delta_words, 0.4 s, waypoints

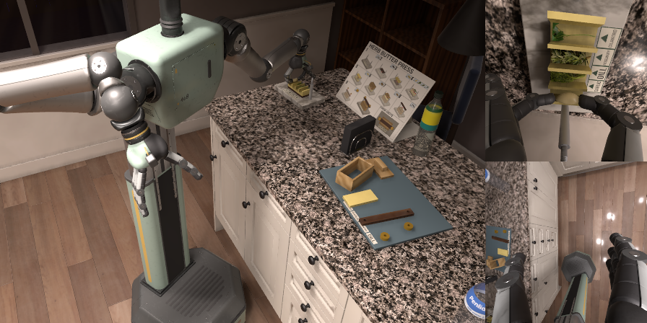R -162 735 791, 39 90 -19, -83 26 -49, 126, tips 0 -75 145, 23 74 147, 0 74 147, -23 74 147. L 271 1125 2004, -3 100 5, -84 0 -54, 31, tips 0 26 129, 23 -98 133, 0 -23 130, -23 -99 132. Base. Camera 1187, 1 63 77, 100 -1 0

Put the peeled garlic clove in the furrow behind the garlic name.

R right 0 tipaway 0i500500500m500500500 L down 5 tipaway 0 close 1t500500501i500497497m500501500r500500500 B500500500
